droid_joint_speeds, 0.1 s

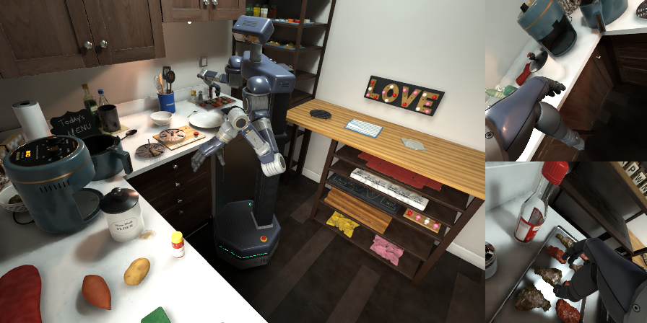R joints 98 71 -75 43 28 -87 93, 118 -802 64, -1 -1 -100, -83 -55 2, 52, tips 15 14 125, 24 80 126, 6 80 125, -10 40 66, -22 39 60. L joints 97 47 -46 121 65 -105 -6, 331 412 211, 0 0 -100, -100 0 0, 96, tips 15 12 123, 21 -106 124, 4 -106 125, -13 -107 122, -28 -104 102. Torso joints 679. Base. Camera 439 1274 818, -23 -79 -56, -97 25 5

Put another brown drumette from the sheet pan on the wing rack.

[-0.09, -0.15, -0.01, -0.19, -0.09, 0.21, 0.07, 0.45, 0.000, 0.000, 0.000, 0.000, 0.000, 0.000, 0.000, 0.000, 0.000, 0.000, 0.000, 0.000, 0.000, 0.000, 0.000, 0.00, 0.00, 0.00, 0.00, 0.00, 0.00, 0.00, 0.00, 0.000, 0.000, 0.000, 0.000, 0.000, 0.000, 0.000, 0.000, 0.000, 0.000, 0.000, 0.000, 0.000, 0.000, 0.000, 0.000, 0.000, 0.000, 0.00]
